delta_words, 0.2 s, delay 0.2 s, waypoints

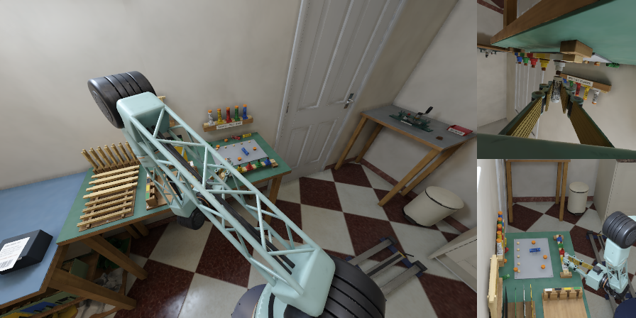R -60 611 647, 40 0 92, -92 0 40, 22. Camera 710, 0 66 75, 100 0 0

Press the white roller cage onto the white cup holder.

R right 1 down 10 near 1 tipaway 0 close 10
